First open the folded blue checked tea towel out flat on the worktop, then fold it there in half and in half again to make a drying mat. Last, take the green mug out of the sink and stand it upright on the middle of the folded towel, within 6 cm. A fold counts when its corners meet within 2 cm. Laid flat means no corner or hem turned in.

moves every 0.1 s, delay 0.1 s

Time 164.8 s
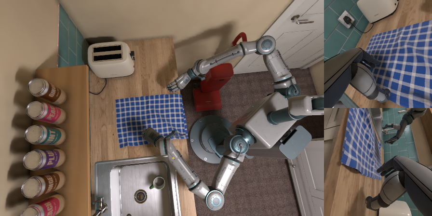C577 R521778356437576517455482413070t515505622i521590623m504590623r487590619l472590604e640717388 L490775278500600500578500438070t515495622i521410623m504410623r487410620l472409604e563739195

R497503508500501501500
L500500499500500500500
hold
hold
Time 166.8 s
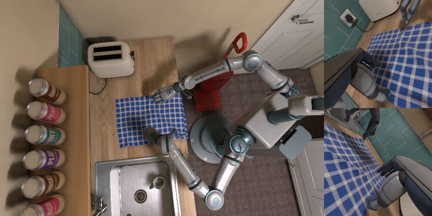C577 R501779329460592498421464451070t515505622i521590623m504590623r487590619l472590604e618712363 L491775279500600500580500440070t515495622i521410623m504410623r487410620l472409604e563739195

R487514482489509495500
R490518486490508495500
R494516493494505497500
R498512498
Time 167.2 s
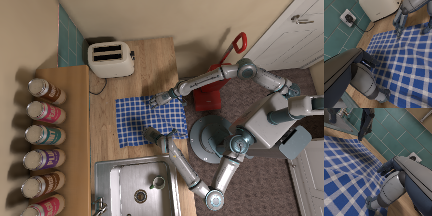C577 R496785321467594488412465467070t515505622i521590623m504590623r487590619l472590604e611717354 L491775278500600500580500440070t515495622i521410623m504410623r487410620l472409604e563739195

R501510500
R501510500
R500506500
R500502500
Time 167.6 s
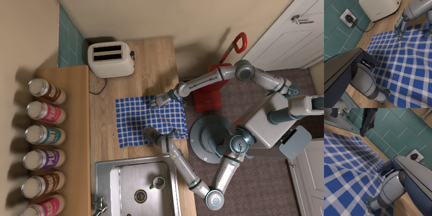C577 R496789321467593487412464468070t515505622i521590623m504590623r487590619l472590604e610720354 L491774279500600500580500440070t515495622i521410623m504410623r487410620l472409604e563739195

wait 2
Rt500499500 L500500500
hold
Re500504504
hold
